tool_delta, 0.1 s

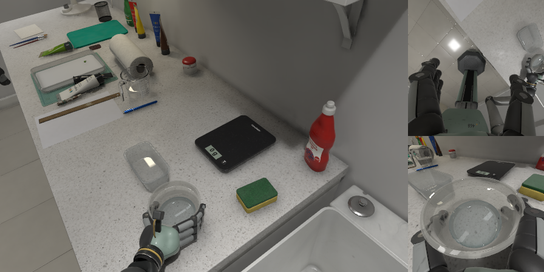R -118 651 416, 27 31 91, 96 -2 -28, 101, tips 0 -64 144, 23 65 147, 0 55 146, -23 50 147. L -535 310 560, 0 100 0, 98 0 -18, 126, tips 0 76 145, 23 -74 147, 0 -74 147, -23 -74 147. Camera 1592, -5 68 73, 100 8 0

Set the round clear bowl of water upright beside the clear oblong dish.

R493501502501499503505t500497500i500503501m500506501r500507500 L500501500500500500500
